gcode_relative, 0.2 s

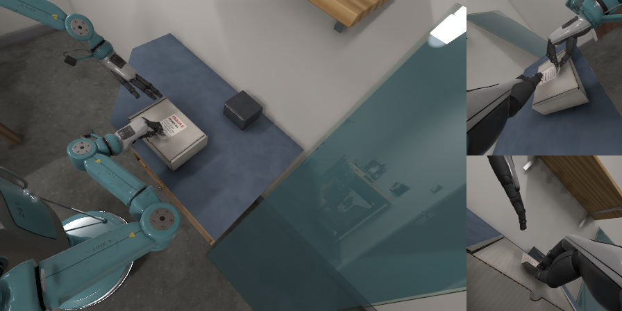R 547 -18 93, 64 -2 -77, 76 -11 64, 0, tips 15 39 123, 20 49 125, 5 52 124. L 577 158 108, 3 -5 -100, -45 89 -6, 29, tips 55 -104 74, 26 -144 96, 4 -153 102. Base. Camera 385 -418 735, 42 22 -88, 70 -69 16

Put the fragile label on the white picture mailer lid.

T2 G91 G1 X1.0 Y-4.6 Z-1.5 A0.3 B0.2 C-0.5 S29.3
